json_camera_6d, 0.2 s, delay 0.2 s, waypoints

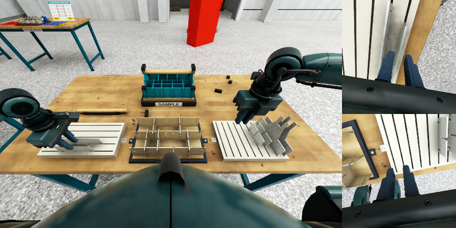R 258 23 431, -1 67 75, 100 0 1, 16. L -381 112 450, 0 67 74, 0 74 -67, 20. Base. Head 0 48. Camera 508, 0 -67 -74
{"right": {"position": [0.258, 0.023, 0.431], "rotation": [-0.005, -0.746, 0.666, 1.000, 0.001, 0.008], "gripper": 0.016}, "left": {"position": [-0.381, 0.112, 0.450], "rotation": [1.000, -0.005, 0.000, 0.004, 0.743, -0.669], "gripper": 0.020}, "base": [0.000, 0.000, 0.000], "head": [-0.001, 0.837]}

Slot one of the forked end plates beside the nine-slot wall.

{"right": {"position": [0.359, 0.009, 0.428], "rotation": [-0.001, -0.743, 0.669, 1.000, -0.001, 0.001], "gripper": 0.016}, "left": {"position": [-0.381, 0.112, 0.450], "rotation": [1.000, -0.007, 0.009, 0.011, 0.743, -0.670], "gripper": 0.020}, "base": [0.000, 0.000, 0.000], "head": [-0.001, 0.837]}
